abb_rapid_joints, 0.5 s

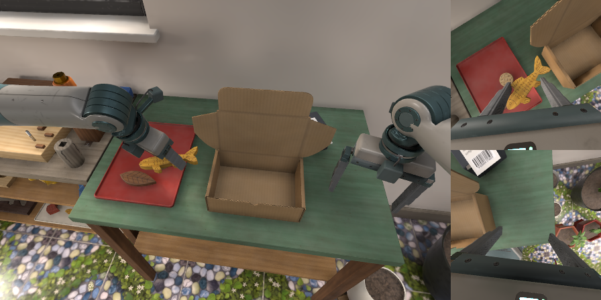R joints 94 36 -85 85 93 -98 49, 681 -239 119, 0 0 -100, 0 -100 0, 128. L joints 102 52 -96 122 80 -80 63, 594 246 116, 34 -4 -94, -13 -99 0, 81. Torso joints 548. Camera 275 -91 665, 57 29 -77, 42 -91 -3
T_ROB_R: MoveAbsJ [94.4,36.4,-85.3,84.7,92.8,-97.6,48.6], vmax, fine, tool0;
T_ROB_R: g_MoveTo 128.0;
T_ROB_L: MoveAbsJ [102.4,52.4,-96.1,121.8,80.3,-79.9,63.3], vmax, fine, tool0;
T_ROB_L: g_MoveTo 80.5;
Set_torso [547.8];

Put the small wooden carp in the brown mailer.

T_ROB_R: MoveAbsJ [94.5,36.4,-85.2,84.8,92.8,-97.6,48.7], vmax, fine, tool0;
T_ROB_L: MoveAbsJ [101.9,30.5,-95.7,112.5,79.4,-84.1,84.8], vmax, fine, tool0;
T_ROB_L: g_MoveTo 69.0;
